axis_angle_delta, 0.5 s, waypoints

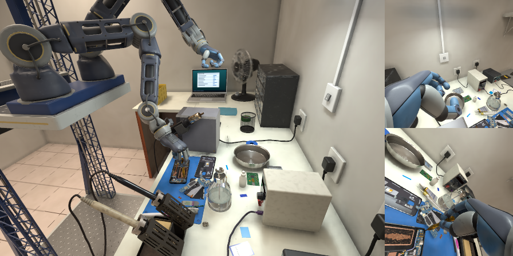R 639 -103 99, 11 -6 -99, 90 -42 12, 0, tips 15 36 103, 20 46 105, 3 48 105, -9 32 49. L 723 155 389, 0 -71 -71, -100 0 0, 14, tips 14 -21 91, 14 -58 92, 5 -36 62, -9 -34 55. Camera 813 -630 516, -21 87 -45, 98 20 -6

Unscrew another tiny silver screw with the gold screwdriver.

right position: -0.2 0.1 -0.2; rotation: 0.02 0.00 1.00 10.5; thumb: -0.2 1.2 -0.5; index: -0.2 -0.8 -0.3; middle: 0.1 -1.0 -0.5; ring: 0.0 0.0 0.0
left position: 0.0 0.0 0.0; gripper: 1.4; thumb: 0.0 0.0 0.0; index: 0.1 0.0 0.0; middle: 0.0 0.0 0.0; ring: 0.0 0.0 -0.1
